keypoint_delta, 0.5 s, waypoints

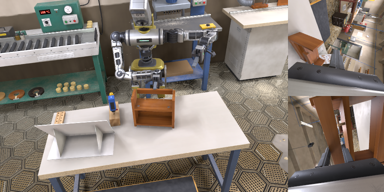R 10 979 1305, -13 0 -99, 0 100 0, 35. L 263 781 1283, -45 36 -81, -15 -93 -33, 0. Base. Camera 1194, -4 62 79, 100 7 0

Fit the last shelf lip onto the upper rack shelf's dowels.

R499499484499510501499490501 L500500500 B500500500
